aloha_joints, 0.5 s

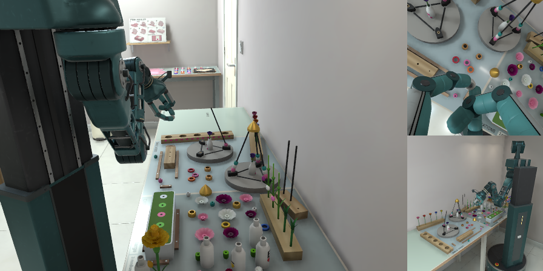R joints -115 34 118 -19 -103 147, -19 470 271, 43 32 -84, 55 -83 -3, 17, tips 0 -16 147, -18 -11 99, -12 7 153. Torso joints 676. Base. Camera 541 -499 620, -38 85 -36, 92 40 -3
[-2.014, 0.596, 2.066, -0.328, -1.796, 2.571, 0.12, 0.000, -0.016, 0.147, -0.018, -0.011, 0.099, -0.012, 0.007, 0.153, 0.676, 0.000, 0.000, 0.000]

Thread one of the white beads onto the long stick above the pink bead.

[-2.013, 0.597, 2.063, -0.326, -1.795, 2.572, 0.01, 0.000, -0.003, 0.139, -0.019, -0.010, 0.099, 0.003, -0.002, 0.144, 0.676, -0.028, 0.001, -0.075]
